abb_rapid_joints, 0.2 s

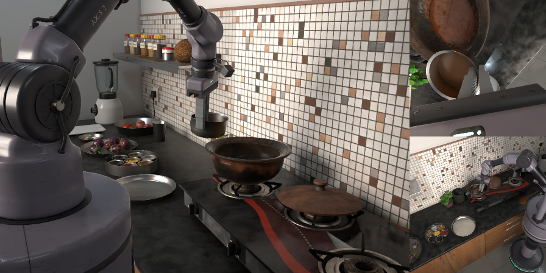R joints -34 42 80 -7 58 64, 499 352 294, 6 19 -98, -78 -61 -16, 9. Torso joints 290. Camera -11 -653 559, 44 86 -26, 89 -46 0
MoveAbsJ [-33.8,41.7,79.7,-6.6,58.4,64.5], vmax, fine, tool0;
g_MoveTo 8.5;
Set_torso [289.6];

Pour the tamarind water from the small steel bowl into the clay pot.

MoveAbsJ [-32.6,45.5,72.9,-6.9,60.5,71.8], vmax, fine, tool0;
g_MoveTo 0.1;
